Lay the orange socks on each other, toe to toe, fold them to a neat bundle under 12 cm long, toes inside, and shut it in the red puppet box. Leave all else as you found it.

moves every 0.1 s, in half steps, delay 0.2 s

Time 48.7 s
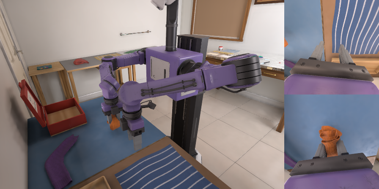C525 R462618415499600498589502546031e447560499 L490607367500600500541500409051e572534360

R482452509496520500509e495472514
R490474504e498486508
hold
hold
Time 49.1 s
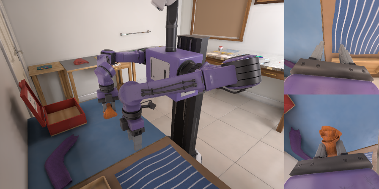C525 R457604417498600495595504531030e445551503 L490607367500600500541500409051e572534360

hold
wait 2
R475500513498510502500
R447500524496520502500
R414498538494532502500e476502555
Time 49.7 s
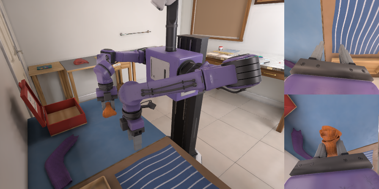C525 R456603417498600495596504529030e445551503 L490607367500600500541500409051e572534360

R398498546492540502500e476502557
R388498549492544504500e477502563
R384498551492544504500e479504559
R384496551492544504500e484504557
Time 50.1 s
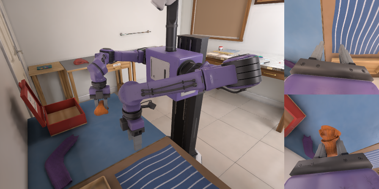C525 R444603422496600492599505513030e442551511 L490607367500600500541500409051e572534360

R384498553490544504500e486502553
R384498551490544504500e490504550
R384496551490544504500e492502544
R384496551492544504500e495504534
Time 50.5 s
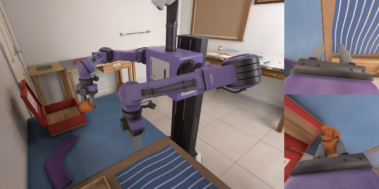C525 R424603431491599489599507486030e438551521 L490607367500600500541500409051e572534360

R384496551492546506500e495506526
R384498551492544506500
R386502549492544504500
R396524546494540500500
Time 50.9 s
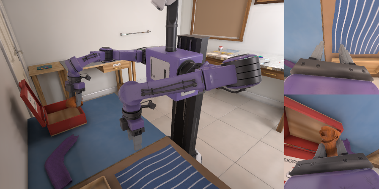C525 R403602440486598486591508459030e437552528 L490607367500600500541500409051e572534360

R412548538498534496500
R443580526504522490500e501538468
R474596511511510486500e504546450
R494600502511504484500e506548448
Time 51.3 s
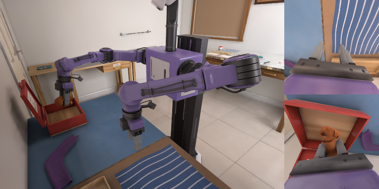C525 R384605448482597487578506438030e437554528 L490607367500600500541500409051e572534360

R502588498511500486500e510544448
R502570500509500488500
R502552500506500492500
R500530500
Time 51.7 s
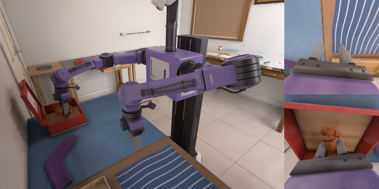C525 R381622450490599493575503434030e438562519 L490607367500600500541500409051e572534360

hold
R500502500500500500500
hold
hold
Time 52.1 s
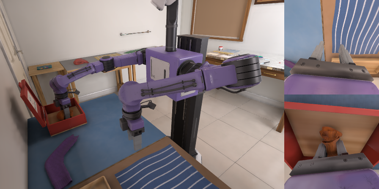C525 R381629450494600496575502434030e439565515 L490607367500600500541500409051e572534360

hold
R500500500500500500540
R500500500500500500540
R500500500500500500540
R500500500500500500523
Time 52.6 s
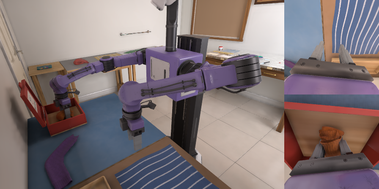C525 R381629450494600496575502434060e439565515 L490607367500600500541500409051e572534360

hold
hold
R502490500
R502472500496500504500
R500448500494500508500
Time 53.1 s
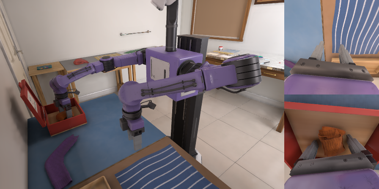C525 R381629450494600496575502434093e440565515 L490607367500600500541500409051e572534360

R498426502491500514500
R500412500489500516500e488462550
R500406500489500516500e492460548
R502410500489500514500e494464540
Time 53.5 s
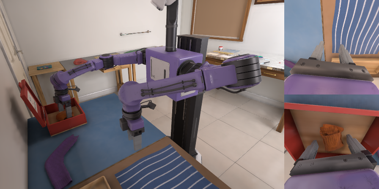C525 R381621450490599493575503434093e438561520 L490607367500600500541500409051e572534360

R500422500491500512500e499468532
R500442500494500510500e499476522
R500468502e499486512
Re500496506
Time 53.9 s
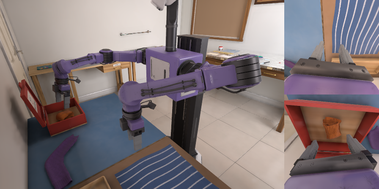C525 R381605450481597487575506434093e437555528 L490607367500600500541500409051e572534360

hold
hold
hold
R492486496494500506500
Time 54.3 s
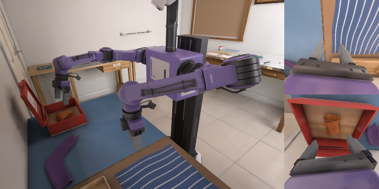C525 R381601450478597486574507434093e437553529 L490607367500600500541500409051e572534360

R484472489487502513500
R475452483479506521500
R471442479473508527500
R469434477471510529500
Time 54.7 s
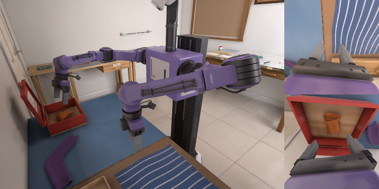C525 R380600449475595483574507433093e437553530 L490607367500600500541500409051e572534360

R467434477469508531497e499496530
R465434476469508529500
R463434474469508531500
R461434474471510531500
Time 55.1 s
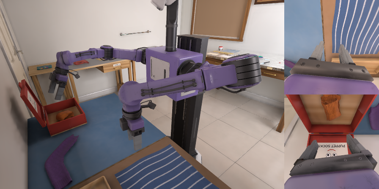C525 R375589445459586469569507428090e437550535 L490607367500600500541500409051e572534360

R461434472471510531500
R459434472471510531500e500502502
R459436472469508531497
R457436472469508531500
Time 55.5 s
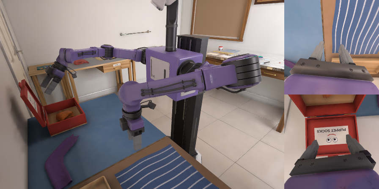C525 R368577441443570458564506423090e437549538 L490607367500600500541500409051e572534360

R457436470471508529500
R461442472475508527500
R469452477479506521500
R481472487485504513500
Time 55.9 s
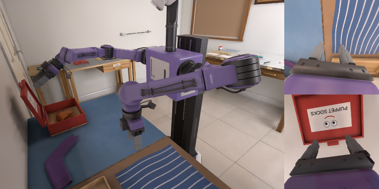C525 R360566436429550450559502419087e437550537 L490607367500600500541500409051e572534360

hold
hold
hold
hold
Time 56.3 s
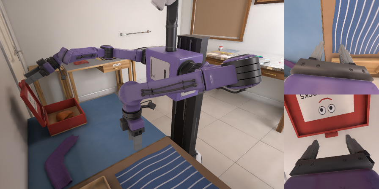C525 R356560432424538448556500417087e437550535 L490607367500600500541500409051e572534360

R492502496500500500495
R482508489500500500487
R473514481
R467518479500500500495
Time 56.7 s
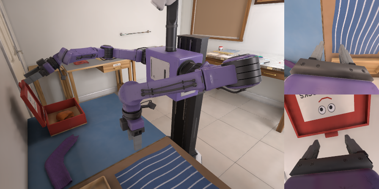C525 R355560432424538448556500417074e437550535 L490607367500600500541500409051e572534360

R469516479e500514456
R473512483
R482508489
hold
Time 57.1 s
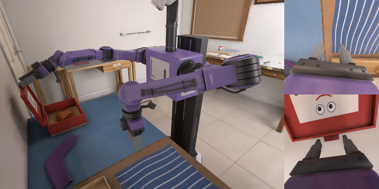C525 R350563428424538448556500417069e437551528 L490607367500600500541500409051e572534360

hold
R500500502500502502488
hold
hold
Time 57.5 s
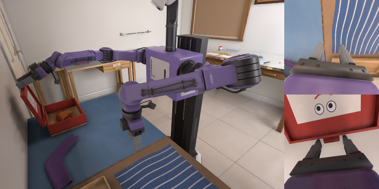C525 R348564427424538448556500417069e438552525 L490607367500600500541500409051e572534360

hold
hold
R502500500500500500490
hold
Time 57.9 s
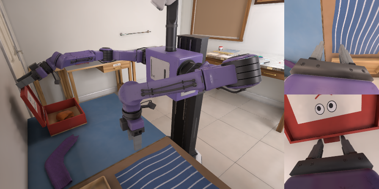C525 R348564427423537448556500417057e437552525 L490607367500600500541500409051e572534360

R500500502
hold
R504498504
R514496511
R531494521500500498500
R552492536
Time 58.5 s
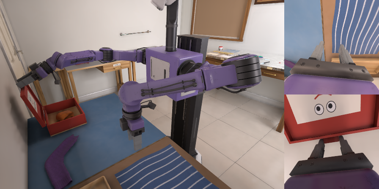C525 R349564427423537448556500417050e437552525 L490607367500600500541500409051e572534360

R570494547502498498500
R580498556e500500590
R582506558502500498500e504506586
R582514558e508508582
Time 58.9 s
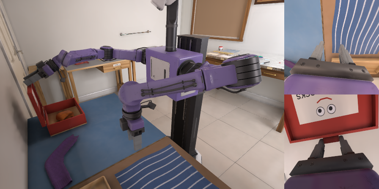C525 R356562433423538448556500417050e437551536 L490607367500600500541500409051e572534360

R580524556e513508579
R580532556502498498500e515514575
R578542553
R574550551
